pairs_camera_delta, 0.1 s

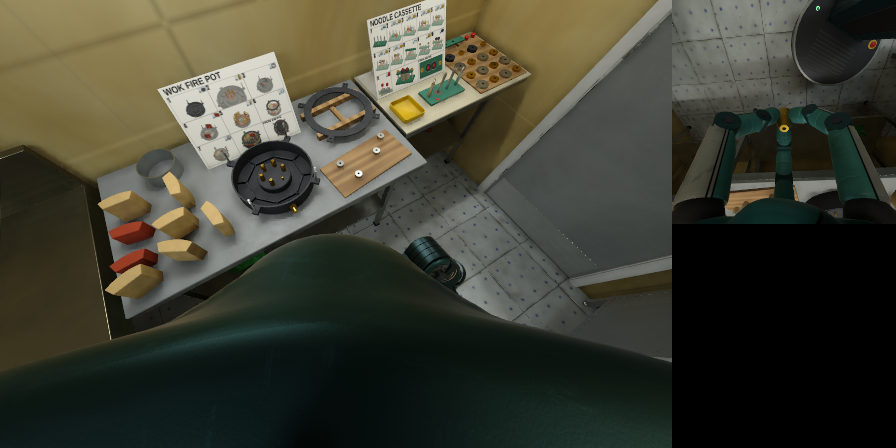R 247 164 669, 0 41 91, -100 -7 3, 12, tips 0 -14 150, 13 7 150, -12 7 150. Base. Camera 802, 0 -41 -91

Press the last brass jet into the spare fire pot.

position x=+0 y=-3 z=+2 rotation rx=-0.3 ry=+0.0 rz=+0.0 grip=-12 thumb thumb_x=+0 thumb_y=+15 thumb_z=-8 index index_x=-20 index_y=-14 index_z=-14 middle middle_x=+19 middle_y=-12 middle_z=-13 | base forward=-5 left=+0 turn_left=+0.1
